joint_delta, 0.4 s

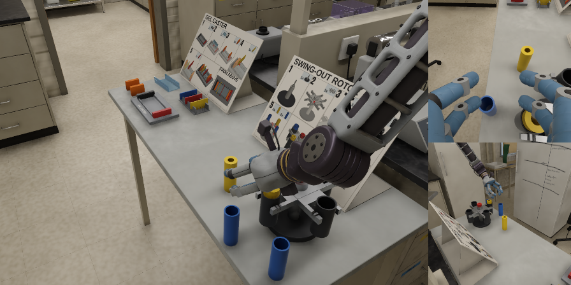R joints -20 39 110 95 -43 48, 822 46 201, 54 -52 -66, -70 -71 0, 51, tips 18 -33 147, 18 34 147, -18 33 146, -18 -34 147. Torso joints 549. Base. Camera 792 602 680, 14 -80 -58, -99 -17 0

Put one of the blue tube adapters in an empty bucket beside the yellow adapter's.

R476610299730327446501t500500500i500500500m500500500r500500500 B500500500
